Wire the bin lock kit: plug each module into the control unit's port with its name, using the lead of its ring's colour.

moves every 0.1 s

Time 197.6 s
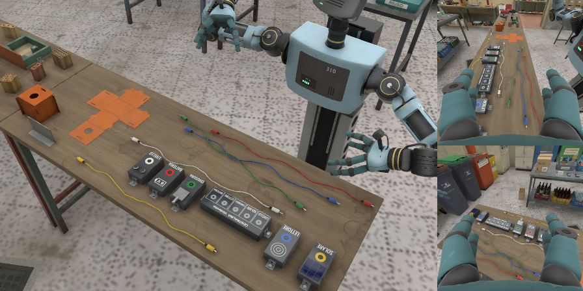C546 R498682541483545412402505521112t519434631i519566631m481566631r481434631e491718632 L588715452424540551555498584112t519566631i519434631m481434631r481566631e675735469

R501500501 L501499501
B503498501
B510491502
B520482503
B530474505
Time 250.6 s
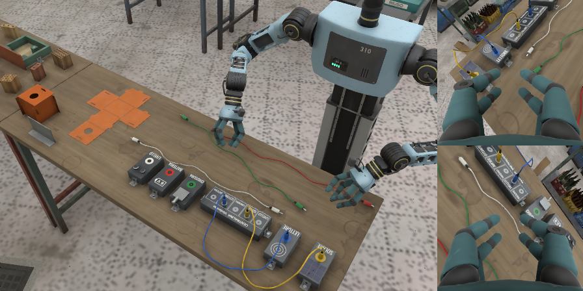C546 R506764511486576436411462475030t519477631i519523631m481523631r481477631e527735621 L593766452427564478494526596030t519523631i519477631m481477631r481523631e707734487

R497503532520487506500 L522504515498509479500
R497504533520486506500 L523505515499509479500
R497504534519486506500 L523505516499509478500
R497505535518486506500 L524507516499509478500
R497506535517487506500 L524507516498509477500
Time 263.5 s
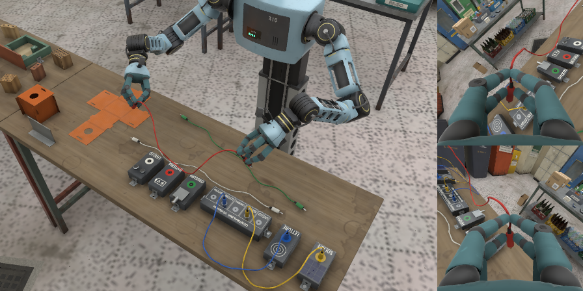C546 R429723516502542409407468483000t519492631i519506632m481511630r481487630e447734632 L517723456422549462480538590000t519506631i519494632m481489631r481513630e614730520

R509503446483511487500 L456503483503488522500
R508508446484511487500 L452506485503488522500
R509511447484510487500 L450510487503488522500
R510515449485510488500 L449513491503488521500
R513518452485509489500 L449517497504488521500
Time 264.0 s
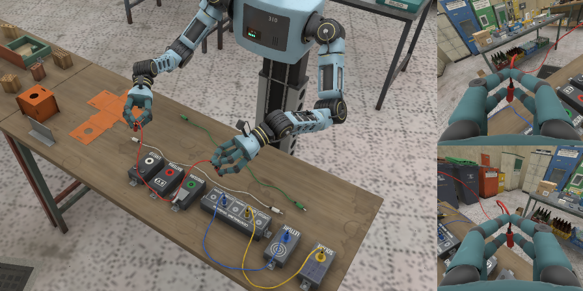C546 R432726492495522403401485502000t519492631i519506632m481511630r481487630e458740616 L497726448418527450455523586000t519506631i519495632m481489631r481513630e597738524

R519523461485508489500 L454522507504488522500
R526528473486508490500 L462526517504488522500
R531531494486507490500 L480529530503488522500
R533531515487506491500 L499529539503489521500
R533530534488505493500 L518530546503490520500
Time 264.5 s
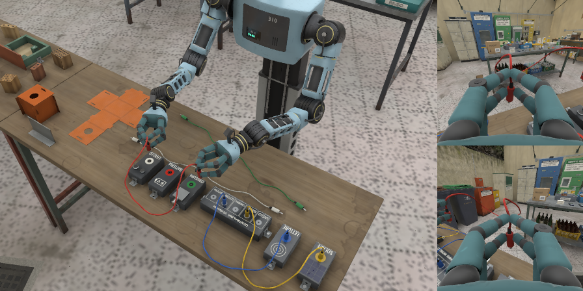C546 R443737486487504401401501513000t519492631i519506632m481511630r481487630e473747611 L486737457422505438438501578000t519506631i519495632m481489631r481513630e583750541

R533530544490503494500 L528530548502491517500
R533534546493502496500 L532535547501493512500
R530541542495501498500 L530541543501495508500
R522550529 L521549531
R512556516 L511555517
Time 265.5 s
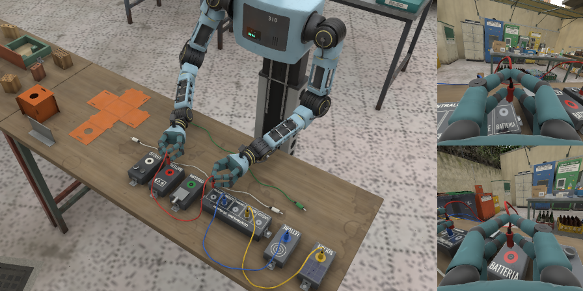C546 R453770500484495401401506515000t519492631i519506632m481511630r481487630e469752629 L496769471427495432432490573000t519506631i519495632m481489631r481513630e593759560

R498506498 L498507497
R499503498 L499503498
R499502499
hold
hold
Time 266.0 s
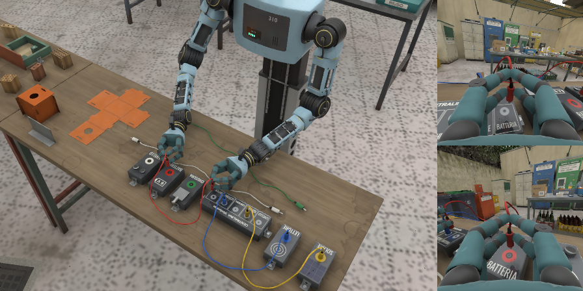C546 R452772499485495401401506515000t519492631i519506632m481511630r481487630e468751627 L496771470427496432432490573000t519506631i519495632m481489631r481513630e592758558

R501499501
hold
hold
hold
hold
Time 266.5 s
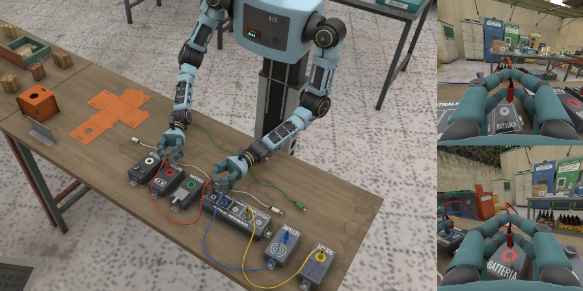C546 R452772499485495401401506515000t519492631i519506632m481511630r481487630e468751627 L496771471427496432432490573000t519506631i519495632m481489631r481513630e592758558

hold
hold
R502503500 L501505499
R503506498 L502510497499501500500
R504510497 L503513495
R503511497 L503513495
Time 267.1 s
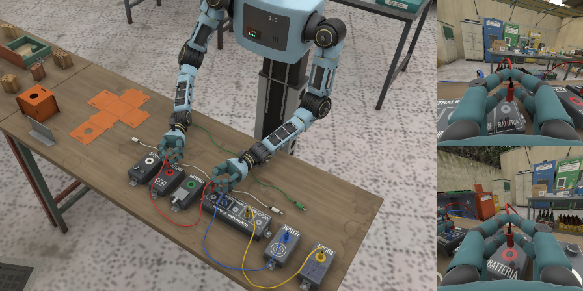C546 R453773499485495401401506515000t519492631i519506632m481511630r481487630e468750625 L496773470427495432433491573000t519506631i519495632m481489631r481513630e593758556

R503510498501500500500 L502511498
R502508500 L501509499
R501508501 L500508501
R500508501 L500508501
hold
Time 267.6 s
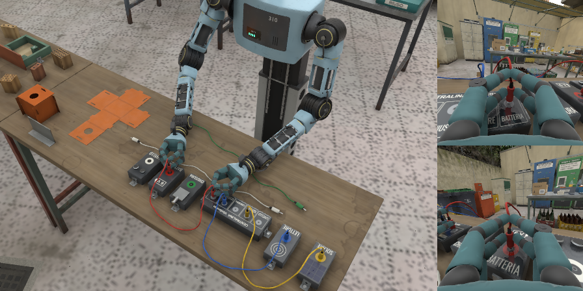C546 R453778498485496401401506515000t519493631i519506632m481511630r481487630e469750623 L496778469427495432433491574000t519506631i519495632m481489631r481513630e592757553

L501503500
hold
hold
hold
R501502500t499523486i500467477m500471482r500530482 L500502501t500478487i500533477m500530481r500469482
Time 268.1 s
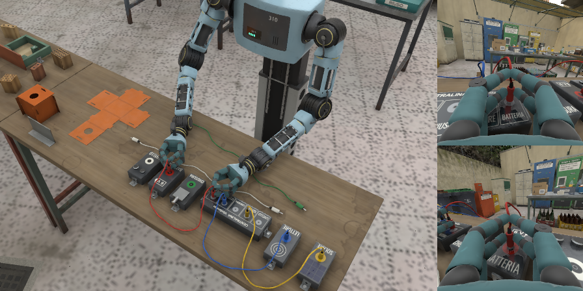C546 R453778498485496401401506515000t519493631i519506632m481511630r481487630e469750622 L496778469427495432433491574000t519506631i519495632m481489631r481513630e592757553

R501503500t499527483i500462471m500465477r500535477 L500503501t500475483i500538470m500535475r500464476
R501504500i500462470m500465476r500536476 L500504500t500474483m500536475r500463475
R500505500t499527483 L500505500i500538469
R500506500i500462470 L500506500
R500507499 L499507500
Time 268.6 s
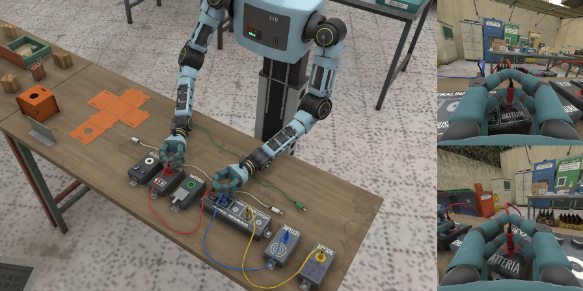C546 R453779498484496401401506515000t519493631i519506631m481511630r481488630e469749622 L496779469427494432433491574000t519504630i519495631m481489630r481512630e592756552

R501508499 L499509500
R501510499 L499510500
R500511499 L499511500
R500509499 L500510500
R500510499 L500510499
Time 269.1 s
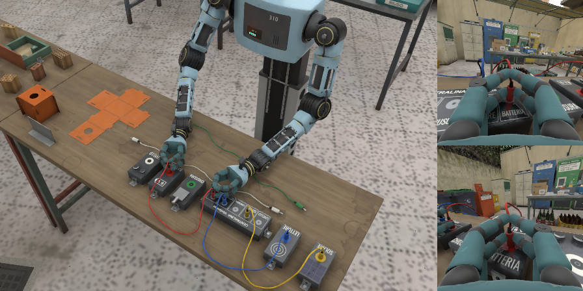C546 R454780498484495401401506515000t519493631i519505631m481511630r481488630e469749620 L496780469427493432433491574000t519504630i519495631m481489630r481512630e591756551

R500509499 L499510499
R500506499 L499506499
R500501500 L500502499
R500499500 L500499500
R500496500 L500497500
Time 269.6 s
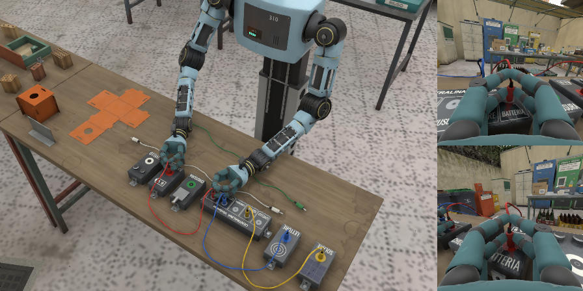C546 R453780498484496401401506515000t519493631i519505631m481511630r481488630e469749621 L496780469427494432433491574000t519504630i519495631m481489630r481512630e591756552

L500497500
hold
hold
hold
R501498501499500500500t499524485i500465474m500468479r500532479 L501499501t500479487i500534474m500532478r500467479
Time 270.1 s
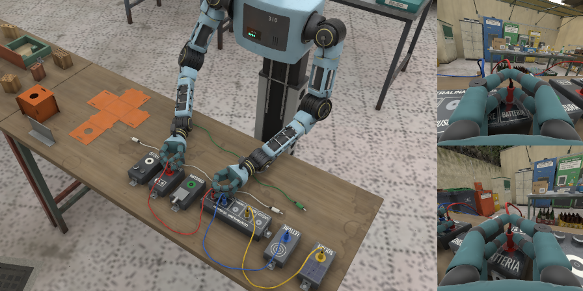C546 R453780498485497401401506515000t519493631i519505631m481511630r481488630e469750622 L496780469427495432433491574000t519504630i519495631m481489630r481512630e592757553

R501499502t499510493i500483488m500483491r500518491 Lt500493494i500517488m500518490r500481490
Rt499493499i500506498m500502499r500499499 L501500502t500509500i500494498m500498499r500500499
R501499503t499487500i500515500m500509501r500492501 L502500502t500515501i500485500m500491501r500508501
R501499504t500486501i500516500m500510501r500491501 L503500503i500485501m500490501r500508501
R502499506t500491501i500513501m500509501r500492501 L505499504m500490501r500508501
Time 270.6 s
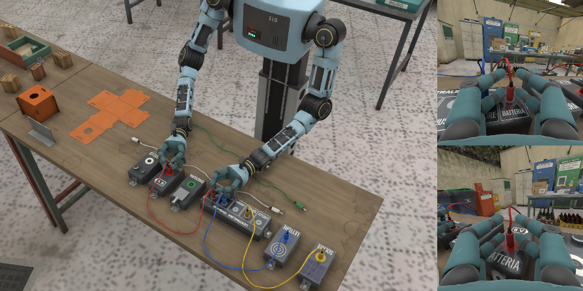C546 R453779499485496401401506515021t518480631i519518631m481518631r481481631e469750622 L497780469427495432433491574018t519518631i519483631m481482631r481518631e592757553

R503498513t500497500i500505500m500504500r500497500 L509497509m500496500r500504500
R504495522m500501500 L516495515r500501500
R505489531t500501500i500499500m500499500r500501500 L523488522m500501500
R506480536501499500500 L527480526499501498500m500501500r500499500
R506472533505496502500 L524472524498503494500
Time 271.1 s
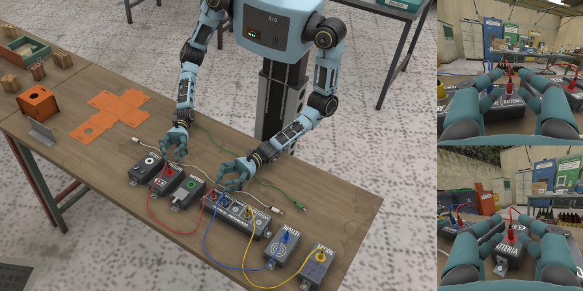C546 R455776509485497401401506515024t518480631i519520631m481520631r481480631e469753634 L504776476426496433433492574023t519520631i519480631m481479631r481520631e600759560

R505468526509494504500t500497500i500503500m500503500r500497500 L519469518497505490500t500503500i500497500m500498500r500502500
R504470521513491506500 L517470511496507486500r500503500
R504475520516490508500 L517474506495509483500
R504481523518490508500 L520480503495511480500
R504486526519490509500 L523484501495511479500e545479467
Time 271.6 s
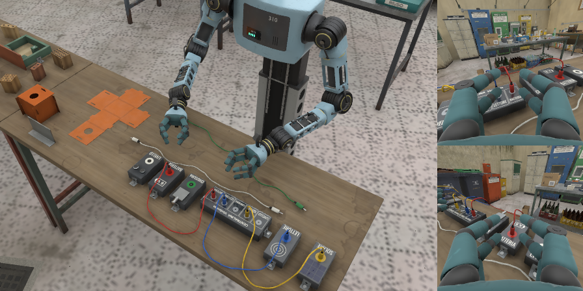C546 R457765518497517402400495503030t518477631i519523631m481523631r481477631e473755647 L512765480420510441442511581029t519523631i519477631m481477631r481523631e614757562

R504491527519491508500 L524488500496511479500
R504494527519491509500 L525491499496511479500
R504497527519492508500 L525493498496511479500
R504499527520492508500 L525495497496510478500
R504501528520493508500 L525496497496510478500
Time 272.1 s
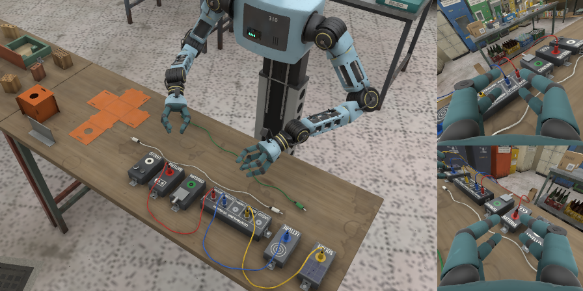C546 R459764530504544410402484488030t518477631i519523631m481523631r481477631e469752653 L522762480418532453462531587029t519523631i519477631m481477631r481523631e632743546

R504501528520493509500 L526496497496510478500
R505502528519494509500 L526497498497510478500
R505503528519494509500 L526498497497510478500
R505505528519494509500 L526499497497510478500
R505505528519494509500 L526500497497511478500
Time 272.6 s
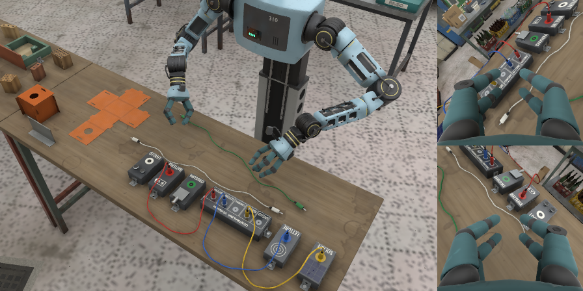C546 R461766541504567426406477474030t518477631i519523631m481523631r481477631e462747657 L533762478426555462486544589029t519523631i519477631m481477631r481523631e641724533

R505506528519494509500 L527501497497510478500
R505507528519494509500 L526501497497510478500
R505508529519494510500 L527502497497510478500
R505508529518494510500 L526502497497511478500
R505509529518494510500 L527504497497511478500
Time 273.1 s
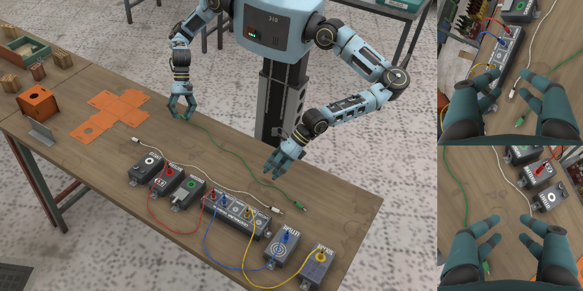C546 R462769554499584446413473460030t518477631i519523631m481523631r481477631e456743657 L544764477441575469514548587029t519523631i519477631m481477631r481523631e644712529

R505509529518494510500 L527505497497510478500
R505510529518494510500 L527506497497510478500
R505511530518494511500 L527508498497510478500
R505512530518494511500 L527510498496511478500
R506513531518494511500 L527512498496511479500
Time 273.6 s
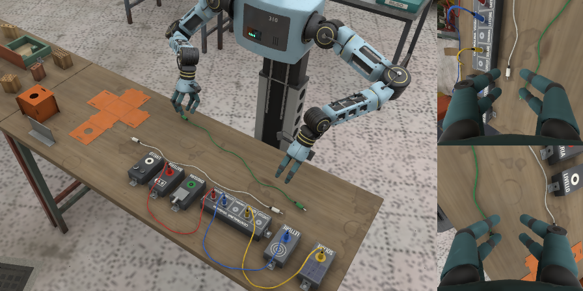C546 R464773566488594468421471445030t518477631i519523631m481523631r481477631e453740656 L556768475463588472542543580029t519523631i519477631m481477631r481523631e643709527

R506514531516494510500 L528516498497510481500
R505516532514494508500 L529521497498508483500
R504518529510495506500 L527527497498506488500
R503519526 L523532498499504492500
R502517518 L516530499
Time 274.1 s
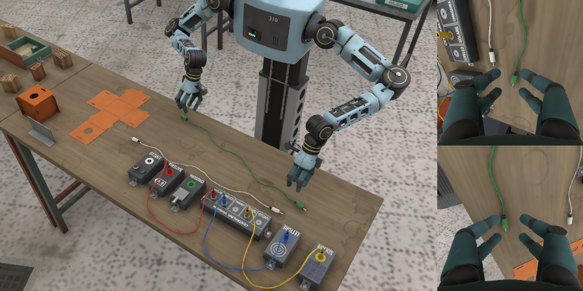C546 R466780578481596482428473436030t518477631i519523631m481523631r481477631e452739659 L567778473477593472557536574029t519523631i519477631m481477631r481523631e643710528

R501513511 L509524500
R500508505 L504515501
R500504502 L502509501
hold
L500501501
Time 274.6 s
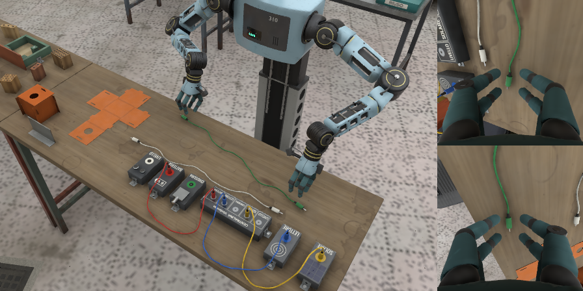C546 R466783580481596482428474436030t518477631i519523631m481523631r481477631e453738662 L569784473478594473558535574029t519523631i519477631m481477631r481523631e643711528

R501500501
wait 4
R499500501
L500498502
hold
hold
L500499501
hold
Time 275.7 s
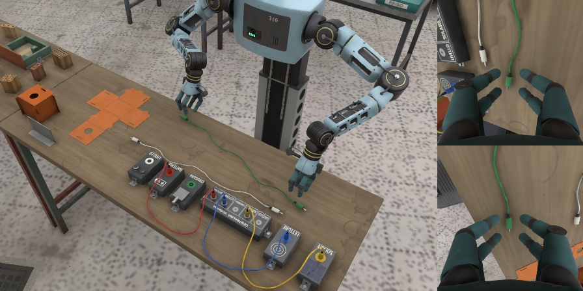C546 R466783580481596482428474436030t518477631i519523631m481523631r481477631e453738662 L569784473478594472558535574029t519523631i519477631m481477631r481523631e643711528

hold
R500506498503498497500 L498505496505502496500
R499511495506496493500 L496511492510505492500
R498516492509495489500 L494516490514508489500
R497517492510495488500 L493517490516509487500
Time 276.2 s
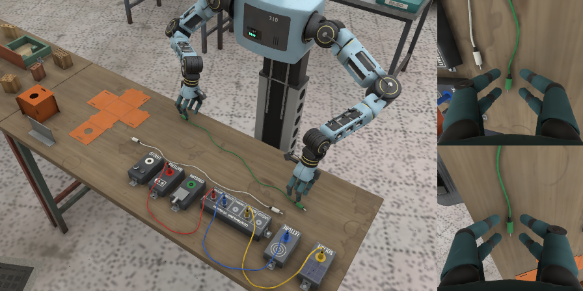C546 R466787578489599488429484431030t518477631i519523631m481523631r481477631e453739659 L568788471485598484564522573029t519523631i519477631m481477631r481523631e637718526

R498518493510495488500 L493516492516509487500
R499517496509495489500t500505500i500496500m500496500r500505500 L494515494515508488500t500495500i500505500m500505500r500495500
R500517498506497492500 L497515497511506491500
R500516500t500505500i500496500m500496500r500505500 L499514500i500505500m500505500r500495500
R500513501t500505500i500496500m500496500r500505500 L500512501t500495500i500505500m500505500r500495500
